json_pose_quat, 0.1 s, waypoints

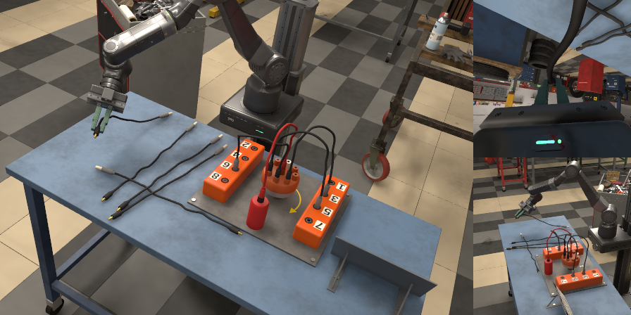R 720 -257 196, 79 29 -54, -47 85 -24, 14. Base. Camera 1569 529 1028, -73 -29 -62, -46 88 14
{"arm": {"position": [0.720, -0.257, 0.196], "rotation": [0.481, -0.273, 0.833, 0.014], "gripper": 0.014}, "base": [0.000, 0.000, 0.000]}

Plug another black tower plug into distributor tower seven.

{"arm": {"position": [0.674, -0.191, 0.266], "rotation": [0.385, -0.492, 0.779, 0.056], "gripper": 0.000}}
